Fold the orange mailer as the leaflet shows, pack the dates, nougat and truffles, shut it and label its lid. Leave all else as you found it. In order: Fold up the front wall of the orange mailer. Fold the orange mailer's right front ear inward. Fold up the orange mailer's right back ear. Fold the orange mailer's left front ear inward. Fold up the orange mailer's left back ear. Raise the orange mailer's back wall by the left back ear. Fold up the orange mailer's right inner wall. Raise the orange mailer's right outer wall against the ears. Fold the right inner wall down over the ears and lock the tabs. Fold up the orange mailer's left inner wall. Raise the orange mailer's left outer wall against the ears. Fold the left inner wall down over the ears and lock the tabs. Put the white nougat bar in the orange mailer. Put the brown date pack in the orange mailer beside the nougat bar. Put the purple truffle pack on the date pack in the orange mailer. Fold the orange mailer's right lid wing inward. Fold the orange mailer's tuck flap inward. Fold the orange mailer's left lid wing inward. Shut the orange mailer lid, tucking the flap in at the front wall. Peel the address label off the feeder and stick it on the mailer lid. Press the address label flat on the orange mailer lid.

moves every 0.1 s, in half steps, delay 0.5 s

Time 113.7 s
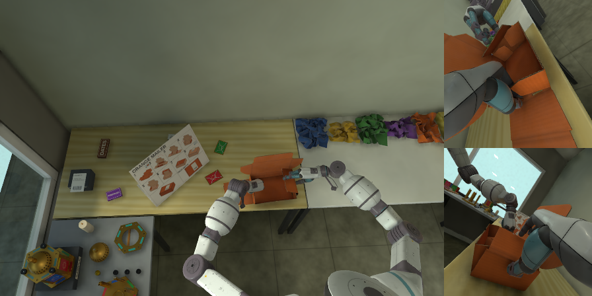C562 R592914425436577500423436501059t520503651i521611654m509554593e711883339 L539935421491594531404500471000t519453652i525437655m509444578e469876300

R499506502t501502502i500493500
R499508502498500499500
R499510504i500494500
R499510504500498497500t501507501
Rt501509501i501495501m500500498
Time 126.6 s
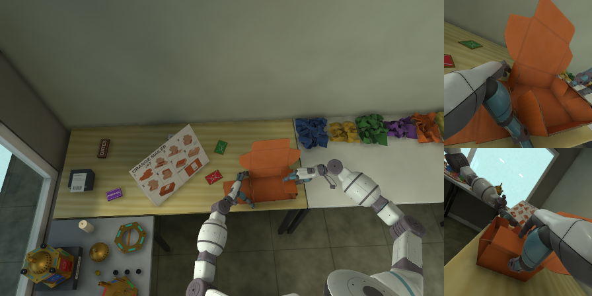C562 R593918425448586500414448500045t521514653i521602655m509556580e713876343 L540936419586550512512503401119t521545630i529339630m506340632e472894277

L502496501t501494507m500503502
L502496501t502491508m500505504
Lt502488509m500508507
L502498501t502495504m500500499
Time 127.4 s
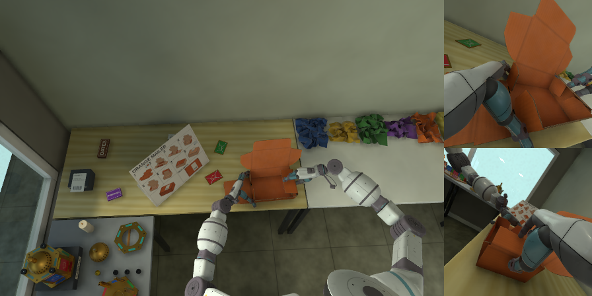C562 R593918425449586500414449500045t521513653i521602655m509556580e713876343 L540935419586550509510501401119t520538637i530340630m506350641e471893278

hold
Rt502505500i500492499 Lt500497502
Lm501501501
Lt500496502i501503502m501502501
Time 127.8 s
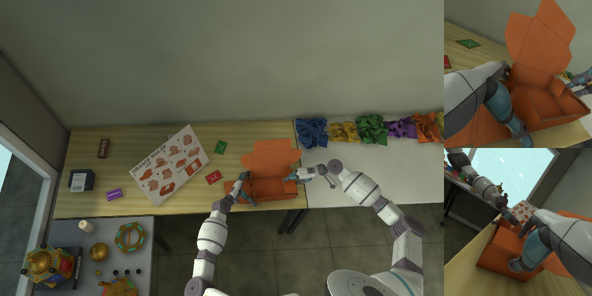C562 R594918425449586500414449500046t521513653i521602655m509556580e713876343 L541934419586550510511501401119t520536637i529341631m506350640e470892278

Li501504503
Lt500496503
Lt500496503i500505503m500503501
Lt500495503i500505503
R503506500498502509500 Lt501495503i500506503m500503501
R504506501498502516500 Lt501494504m500503501
R507504500496500519500 Lt501494504i501505503
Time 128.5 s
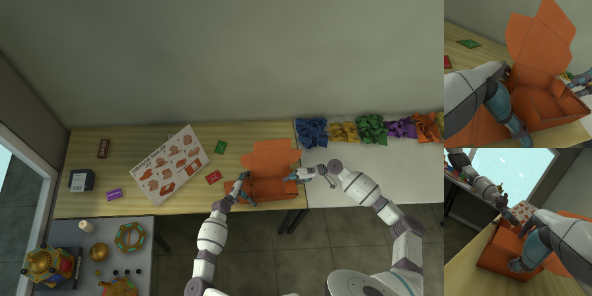C562 R593918425449586500414449499046t521512653i521601654m509556580e713876343 L540934419586550510511501401119t520535638i530342632m506351641e470892278

R504502501496500519500 Lm500503501
R502504501498502513500 Lt501493504i500505504m501504502
R500506500500502507500 Lm501505502
Lt500493504i500506504
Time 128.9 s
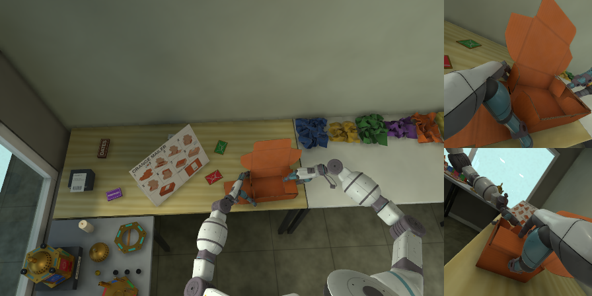C562 R594918425446584499416446500047t521512653i521601654m509556580e713878341 L540934419586550510511501401119t519533639i529344632m506352642e470892278

Lt500492505i500506504m500506502
Li500507503m500507502
Lt501491505i500506504m500508503
Lt501490505i500506504
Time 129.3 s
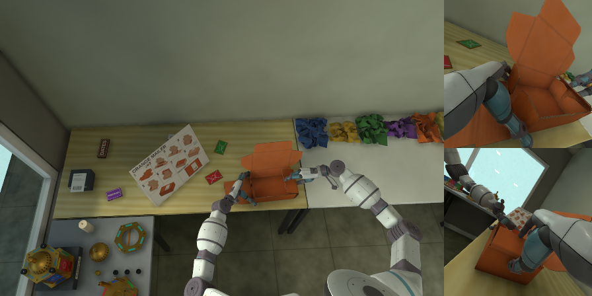C562 R595917425438579498421438500048t521511653i521601654m509556580e712882339 L540934419586550510511501401119t519531641i530345634m506352642e470892278

L503502500500500500500t501489505m501508503
Lt501487505i500506503m501510503
Lt501486505i500507503m501511503
L504500501t501486506m501512504
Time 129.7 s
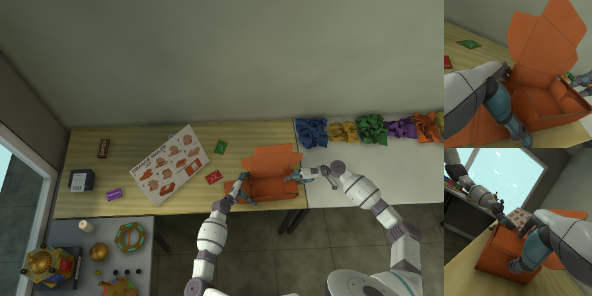C562 R595917425438578498422438500048t521511653i521601654m509556580e712882339 L540934419586550510511501401119t519530642i529348636m505353643e470892278

Lt502485506i500506503m501513504
Lt502485506m501514504
Lt502483506i500506503m500515504
Lt502482506i500506503
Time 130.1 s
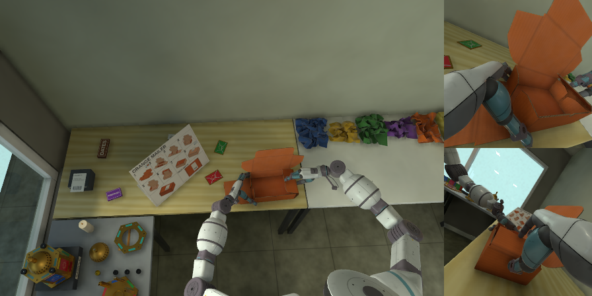C562 R595917425438578498422438500048t521511653i521601654m509556580e712882339 L540934419586550511512501401119t519528643i529350637m506353643e470892277

Lm500516505
hold
Li500507504m501518505
Lt502485506i500506504m501515505
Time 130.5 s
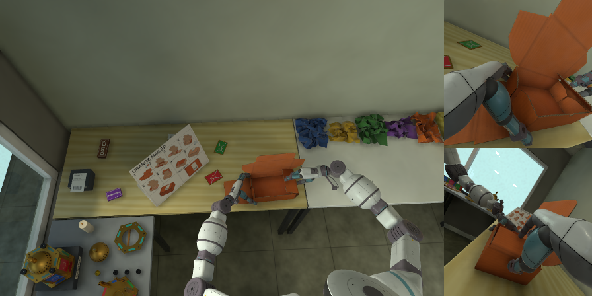C562 R595917425438578498422438501048t521511653i521601654m509556580e712882339 L540934419586550511512502401119t519526644i530353639m506354644e470892277

Lt502490504i500502502m501513504
Lt502493503i500500501m501512504
Lt502495502i500499499m500511503
Lt502496502i500499499m500510503
Lt502497502i500499499
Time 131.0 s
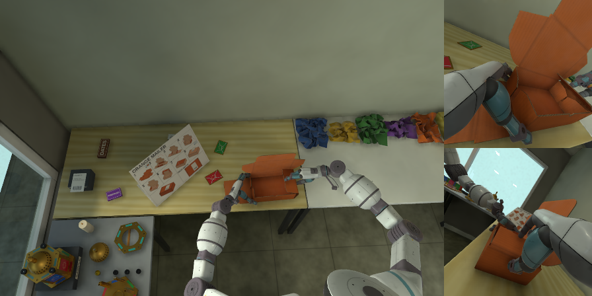C562 R595917425438578498422438501048t521511653i521601654m509556580e712882339 L540934419586550512512502401119t519525644i530352640m506353645e470892277

Lt502497502i500499500
hold
Rt503509500 Lt501496501m501509503
R494506498500502497500t503518499i501484499m500499502 Lt501496501
R490508497501504488500t504529497i503474496 Lm501508503
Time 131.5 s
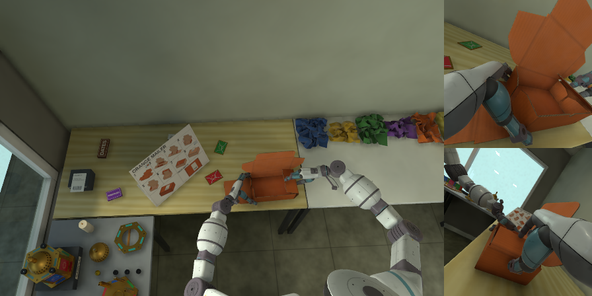C562 R595917425438578498422438501048t521511653i521601654m509556580e712882339 L540934419586550512512502401119t519527643i529350638m505354645e470893277

R487508498502504481500t504534495i504467494m500500499
R487508498502504481500e511468518 Li500501500
R487508498500504483500m500501497 Lt502497502
R488510499499504482500t504532496
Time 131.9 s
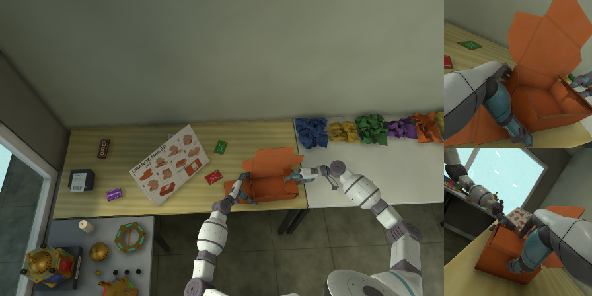C562 R595918425439579498421439501047t521511653i521602654m509555581e712881339 L540934419586550512512502401119t519528643i529348638m506354645e470892277

R490512500499502482500
R490512500499502482500
R491512498499502482500
R493514500499502482500
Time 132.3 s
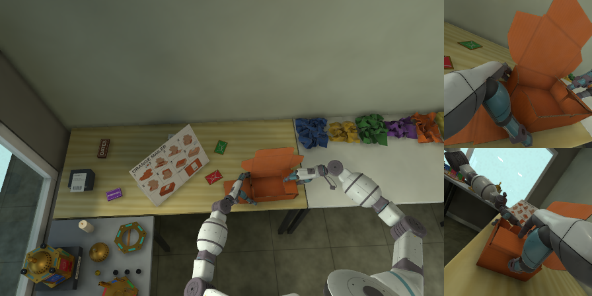C562 R593919425451587501413451502044t521513653i522600655m509556580e714874343 L540934419586550511512502401119t519528642i529348637m506353645e470892277

R494512501500502487500
Rt506530496
R496508499
hold
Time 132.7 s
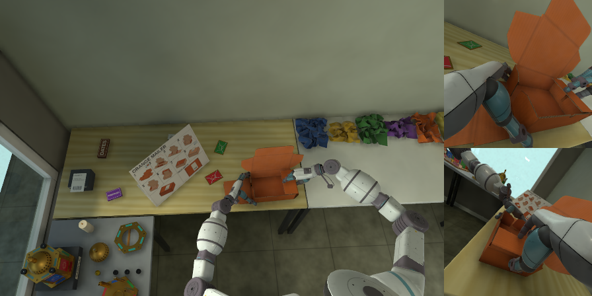C562 R593920425466594501406466502042t520515653i522598655m509556579e714868348 L540934419586550511512502401119t519530642i529348637m506354645e470892277

hold
R491506498t506526497i502475495
R487506498498502506500t506519499i501482497m500500499
R482506497t506513500i500488499
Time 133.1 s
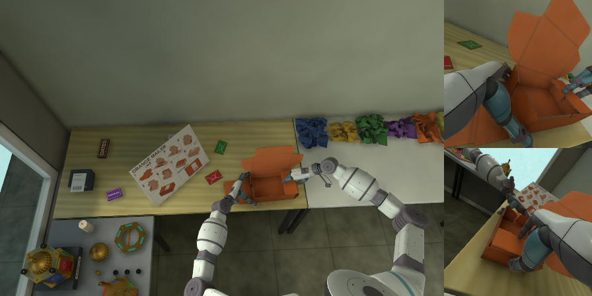C562 R593921425472596501404472502041t521515653i522597655m509556579e713866350 L540934419586550511512502401119t519530642i529348637m506354645e470892277

R484506498500502507500t505510500i499492499
Rt505508500i499494499
R496508499499502504500t504506500i500495499
Rt499505500i501498500m500500501
Rt498504500i500499500m500499502
Rt499504500i500500501m500499504 Lt502492503i501502501m500509502
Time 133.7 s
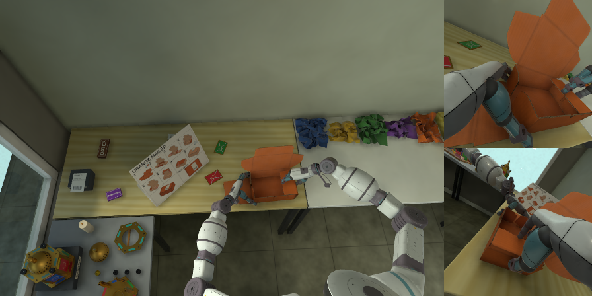C562 R591921425471596500404471502043t521513653i522598655m509556578e712867351 L540934419586550511512502401119t519530642i529348637m506354645e470892277

Rt499503500m500499504 Lt502484507i500507504m500512503
Ri500502500m500500504 Lt503478508i500511505m500515503
Rm500500503 Lt503478508
Rm500500503 Lt503478508i500508504m501516504
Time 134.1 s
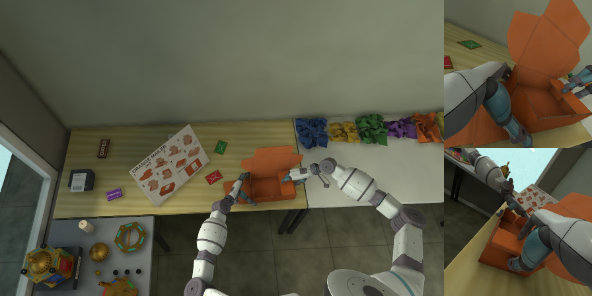C562 R590921425470595500405470502039t523514653i522592654m509556578e712867350 L540934419586550511512502401119t519530642i529348637m506354646e470892277

Lt503478508m501517504
Rm500500502
Rt501503500 Lm501518504
hold
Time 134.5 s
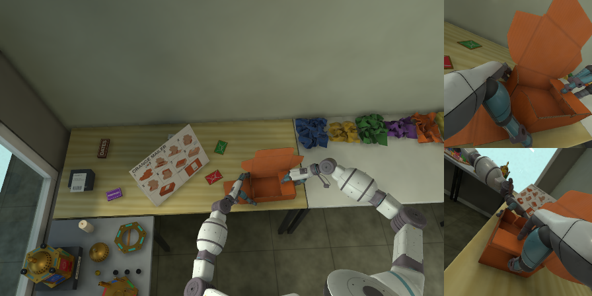C562 R590921425470595500405470503040t521513653i522593655m509555583e712867350 L540934419586550511511502401119t518527643i529352639m505355646e470892277

Rm500500501
hold
R498504499500500500500t501507500i500498500
R500506500500500497500t501516499i501489499
R502508501500500493500t502527497i503479496m500500498
R503508500499500492500t503532495i504474494m500500496 Lt504479507i500505502m500519504
R501506498499500492500t503529495i503482495
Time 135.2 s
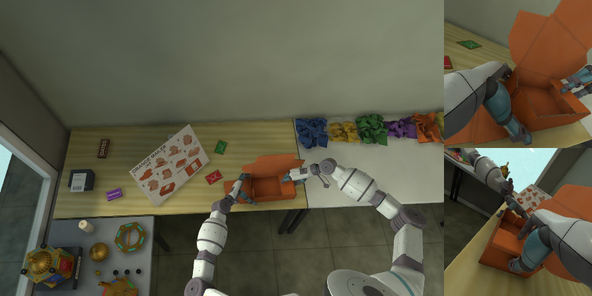C562 R590921425470595500405470503041t521513653i522594654m509555587e712867350 L540934419586550511511502401119t518526644i529353640m505354646e470893277

R498506499499500492500t504533493i503484496m500500496
R497506498500500490500t503525495i501492499m500500496
R497508498500500490500t503518497i500498501
R497506498499500492500t503517496i499499500m500501498 Lt503479507i501504502m502520505
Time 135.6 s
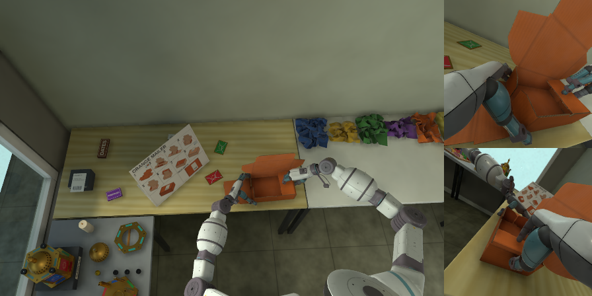C562 R592922425474597500404474503023t520522653i524576651m509555585e712866351 L540934419586550511511501401119t518526644i529353640m505354646e470892277

R500506497500500493500t503520495i500496498
R500508497500498493500t504522495i501494498m500501499
R500508497500498493500t504520496i501494499
R498508499499500494500t504517497e496490509
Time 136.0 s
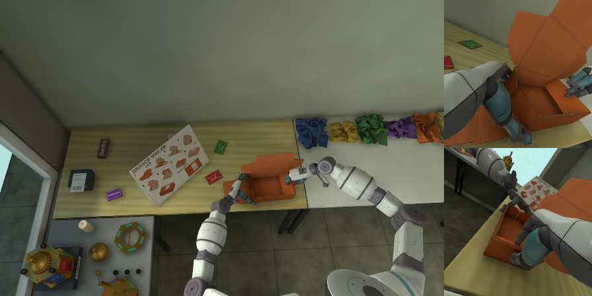C562 R593923425481598500402481503012t521530652i525570651m509555580e711864353 L539934419586550510511501401119t518526644i528353639m504354645e470892277

R498508499499500494500t503513498i500497500
R500510497499500494500t502508499i499501501
Rt502504499i499504501 Li500503501m501522505
R498508499t503501500i499506502
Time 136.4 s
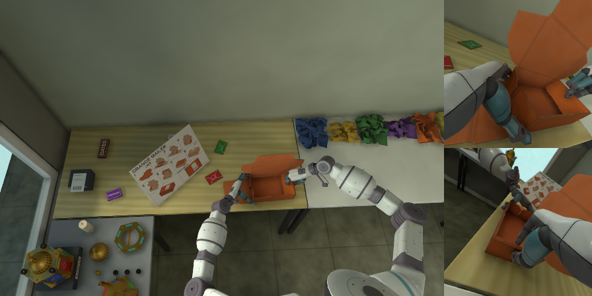C562 R594924425486599500401486502009t521534652i525570651m509556579e710862354 L540934419586550511511502401119t517525643i529353639m505354646e470892277

Rt503499500i499505501m500500501
Rt502499500i499504501m500499503
Rt501500500m500499504
Ri499502500m500499505
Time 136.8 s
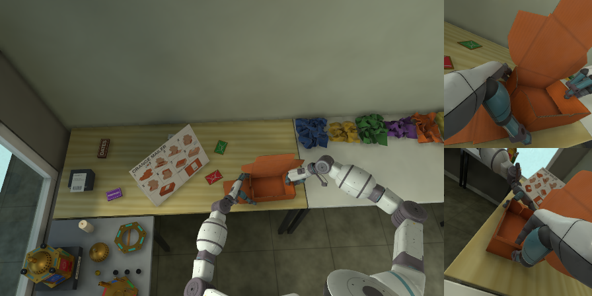C562 R594924425489599500401489503008t521535652i524572653m509556579e710860355 L540934419586550511511502401119t518525643i529353639m505354646e470892277

Rt500502500i500499500m500499505
Rt500504499i500496499m500500502
R500504500t501509499i501491498m500500499
R503506500500498500500t502518496i503483495
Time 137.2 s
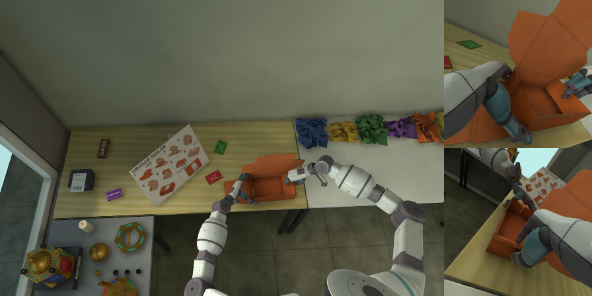C562 R594924425489599500401489503016t522531653i523578654m509555581e710861355 L540934419586550511511502401119t519526643i529353639m505354646e470893277

R506508499500494500500t503528492i504475490m500501497
R508508499500492500500t503529491i504478491m500501497
R507508498500492500500t503528491i503483493m500501497
R504506498500492500500m500500497
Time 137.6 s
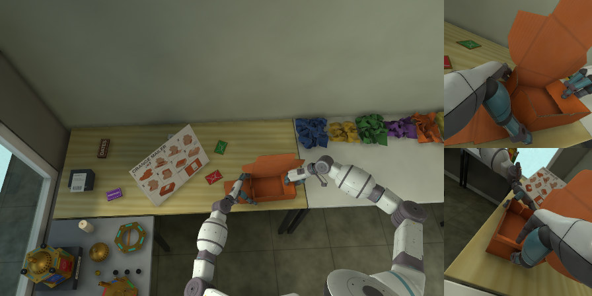C562 R594925425489599500401489503015t522530653i524577654m509554585e710861355 L540934419586550510511502401119t519526643i529353639m505354646e470893277

R507508498500492500500i502486495m500500498
R504508498500494500500t502523493i503484494
Ri503481493
Rt503523492i504480491
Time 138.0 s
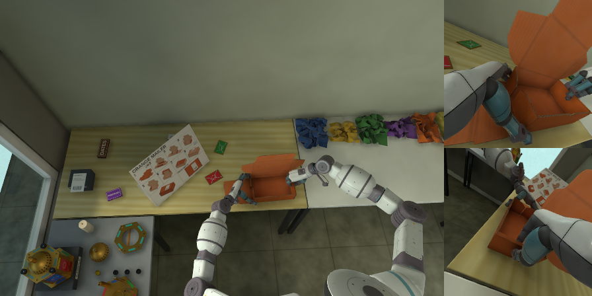C562 R596926425490599500401490498000t523541651i526564650m509555581e710861355 L540934419586550510511502401119t519526643i529353639m505354646e470893277

hold
hold
Lt502482507i500501501m501518505
Lt502487505i500500501m501515504
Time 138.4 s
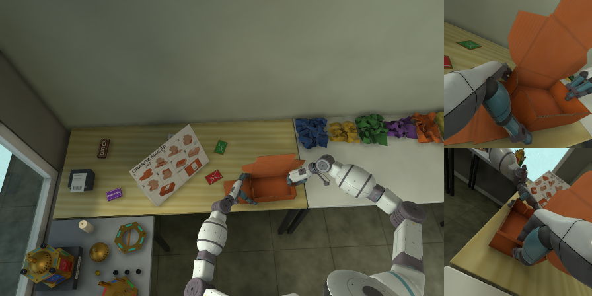C562 R597926424490599500401490494000t522542652i525566652m509555579e710861355 L540934419586550511511502401119t519526643i529353639m505354646e470893277

Lt502490504i500499500m501513503
Lt502493503i500499500m501512503
Lt502494503m501511503
Lt502495503i500499500m500510503
R501512498t503521493i503484494m500501499 Lt502497502i500504502m500509502
R501516498t502516495i502489496
R501524498498500499500t502513496i501492497 Lm501510503
R501530498500500497500t501510498i500494498 Lt503495502
R500534497t500509498i501494498 Lm501509502
R498532499500498497500t500507498i501495498 Li500502501
R499526502t500506498 Lm500508502
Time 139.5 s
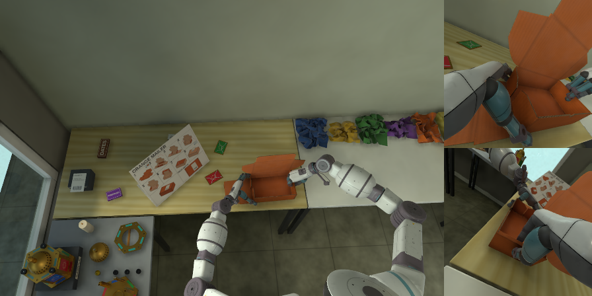C562 R597926424490599500401490494000t523542652i526566652m509556579e710861355 L540934419586550511511502401119t519528643i529353640m505355646e470893277

R500530500500500497500i500496499m500499501
R500534500t500506499i500497500 Li500502501
R500534500498500496500
Rt500506499i500498499
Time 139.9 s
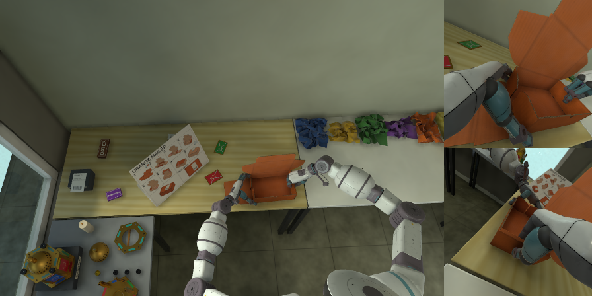C562 R597929424491600499401491494000t522542652i525567653m509557577e709862355 L540934419586550511512502401119t519529642i529354641m506355646e470893277

R503532500 Lt501495502i500503502
hold
Rt501510497i501496498m500500505
R503534500t501519494i502487495m500499506
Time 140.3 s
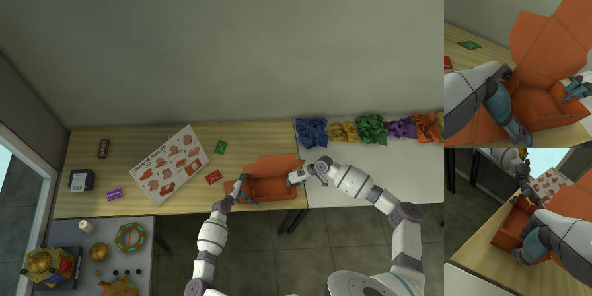C562 R596930424493600501400493494001t522540652i525566653m509556575e708862356 L540934419586550511512502401119t520528643i529354641m506355646e470893277

R503538500t503527490i504480491
R503542500m500500505
R506544499t503528490i504480491
R506544499494500501500
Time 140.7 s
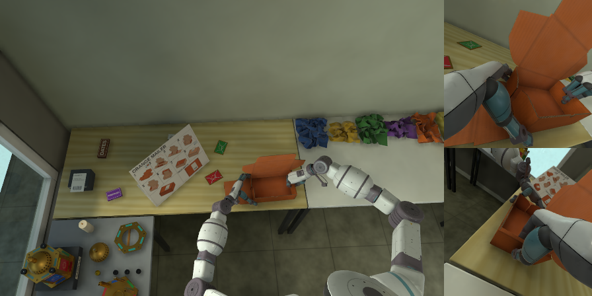C562 R596930424494600501400494494001t522540653i525566652m509556574e707862356 L540934418586550511512502401119t520528642i529354641m506355646e470893277

hold
hold
Lm501507502
Rt502526491i503483492m499500504
